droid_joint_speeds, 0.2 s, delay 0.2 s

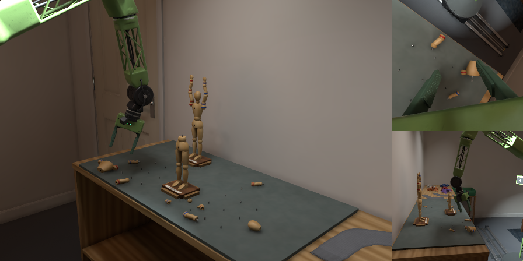R joints -6 61 107 17 32 121, 738 110 977, -34 12 -93, -69 64 33, 79. Torso joints 973. Base. Camera -27 -1203 1487, 64 71 -28, 74 -67 1

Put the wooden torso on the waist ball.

[-0.26, 0.11, 0.01, -0.03, -0.17, 0.98, 0.24, 0.000, 0.000, 0.000, 0.00]
